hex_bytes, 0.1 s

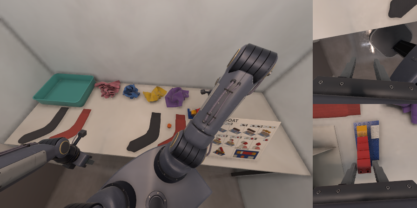R 375 664 449, 1 100 1, 7 -1 100, 40. L -341 608 91, 0 100 0, 94 0 -35, 44. Base. Head -33 55. Camera 810, 0 82 58, 100 0 0

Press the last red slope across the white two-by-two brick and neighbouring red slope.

80080080080080080095E80080080080080080099D800800800800800
